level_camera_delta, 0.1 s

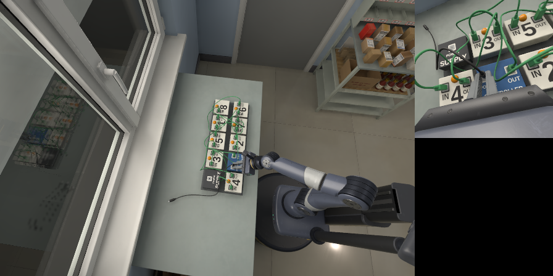R 144 1089 283, -63 77 9, 15 0 99, 12. Base. Camera 1935, -1 93 38, 100 1 0

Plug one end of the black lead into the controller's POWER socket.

R500506500500500500488
